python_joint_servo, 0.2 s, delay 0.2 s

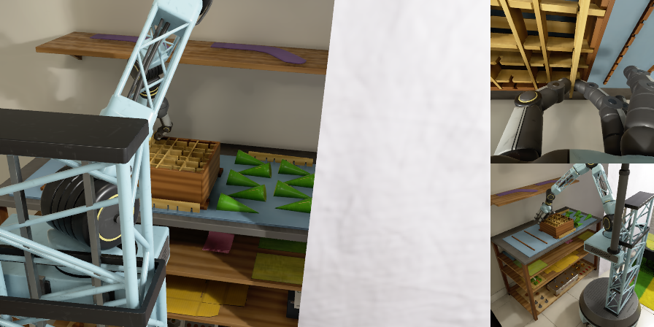R joints 29 37 46 109 -54 31 -39, 779 78 148, 37 6 -93, 1 100 6, 0, tips 0 -13 175, 30 94 176, 0 10 178, -30 95 177. Torso joints 457. Base. Camera -720 -345 781, 90 7 -43, 9 -99 4
arm.servo_j([0.509, 0.639, 0.803, 1.903, -0.936, 0.535, -0.679])
arm.gripper.move(0.000)
arm.move_thumb(0.000, -0.013, 0.175)
arm.move_index(0.030, 0.094, 0.176)
arm.move_middle(0.000, 0.010, 0.178)
arm.move_ring(-0.030, 0.095, 0.177)
torso.move(0.457)
base.move(0.000, 0.000, 0.000)

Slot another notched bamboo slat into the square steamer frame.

arm.gripper.move(0.003)
arm.move_thumb(0.000, -0.015, 0.175)
arm.move_middle(0.000, 0.012, 0.177)
arm.move_ring(-0.030, 0.094, 0.177)
